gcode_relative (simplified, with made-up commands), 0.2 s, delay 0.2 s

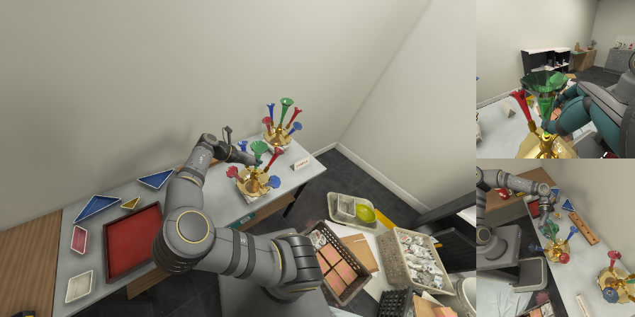R 439 9 262, 42 -55 -72, -76 -65 6, 18, tips 13 18 104, 13 61 106, 5 37 60. Camera 36 183 769, 63 -16 -76, -21 -98 3

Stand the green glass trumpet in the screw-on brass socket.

G91 G1 X-19.3 Y26.1 Z24.7 A0.0 B0.0 C0.0 S22.6
M100 (middle) 0.0 -1.1 1.5
